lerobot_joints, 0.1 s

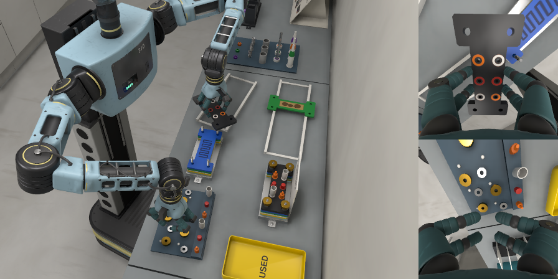R joints 113 66 -124 110 90 -78 41, 442 -323 101, 0 -9 -100, 100 2 0, 19, tips 19 -18 108, 19 18 108, -19 17 108, -19 -17 108. L joints 105 52 -110 135 -89 78 -42, 333 145 117, 0 0 -100, -55 -84 0, 46, tips 19 31 130, 19 -31 131, -19 -31 131, -19 31 131. Torso joints 722. Base. Camera 798 -768 1115, -31 58 -75, 88 47 1
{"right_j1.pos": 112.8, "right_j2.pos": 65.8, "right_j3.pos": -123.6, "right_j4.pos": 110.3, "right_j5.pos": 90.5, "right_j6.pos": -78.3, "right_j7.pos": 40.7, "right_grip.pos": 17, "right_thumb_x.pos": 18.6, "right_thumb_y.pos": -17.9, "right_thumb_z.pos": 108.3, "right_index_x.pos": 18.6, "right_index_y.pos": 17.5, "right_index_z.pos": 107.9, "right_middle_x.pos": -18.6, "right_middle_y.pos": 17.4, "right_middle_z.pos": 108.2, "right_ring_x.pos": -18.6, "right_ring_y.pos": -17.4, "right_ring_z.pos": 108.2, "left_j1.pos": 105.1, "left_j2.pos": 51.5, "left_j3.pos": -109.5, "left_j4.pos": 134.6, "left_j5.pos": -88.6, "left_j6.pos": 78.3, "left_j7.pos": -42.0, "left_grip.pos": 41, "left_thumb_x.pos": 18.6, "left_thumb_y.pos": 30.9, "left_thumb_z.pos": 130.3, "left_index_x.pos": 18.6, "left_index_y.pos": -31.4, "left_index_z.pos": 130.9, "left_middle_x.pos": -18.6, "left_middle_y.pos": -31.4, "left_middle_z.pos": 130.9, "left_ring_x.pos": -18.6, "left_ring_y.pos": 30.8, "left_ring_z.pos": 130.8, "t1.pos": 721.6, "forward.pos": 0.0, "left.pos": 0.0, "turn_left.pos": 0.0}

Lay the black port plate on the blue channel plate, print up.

{"right_j1.pos": 110.8, "right_j2.pos": 63.5, "right_j3.pos": -123.6, "right_j4.pos": 106.7, "right_j5.pos": 90.3, "right_j6.pos": -78.3, "right_j7.pos": 51.6, "right_grip.pos": 19, "right_thumb_x.pos": 18.6, "right_thumb_y.pos": -18.5, "right_thumb_z.pos": 108.7, "right_index_x.pos": 18.6, "right_index_y.pos": 18.9, "right_index_z.pos": 108.6, "right_middle_x.pos": -18.6, "right_middle_y.pos": 18.7, "right_middle_z.pos": 109.0, "right_ring_x.pos": -18.6, "right_ring_y.pos": -18.6, "right_ring_z.pos": 109.0, "left_j1.pos": 103.6, "left_j2.pos": 41.2, "left_j3.pos": -106.5, "left_j4.pos": 128.6, "left_j5.pos": -86.7, "left_j6.pos": 77.9, "left_j7.pos": -49.1, "left_grip.pos": 28, "left_thumb_x.pos": 18.6, "left_thumb_y.pos": 16.8, "left_thumb_z.pos": 127.3, "left_index_x.pos": 18.6, "left_index_y.pos": -7.3, "left_index_z.pos": 123.9, "left_middle_x.pos": -18.6, "left_middle_y.pos": -7.3, "left_middle_z.pos": 123.9, "left_ring_x.pos": -18.6, "left_ring_y.pos": 6.8, "left_ring_z.pos": 123.8, "t1.pos": 721.7, "forward.pos": -0.1, "left.pos": -0.3, "turn_left.pos": 0.0}
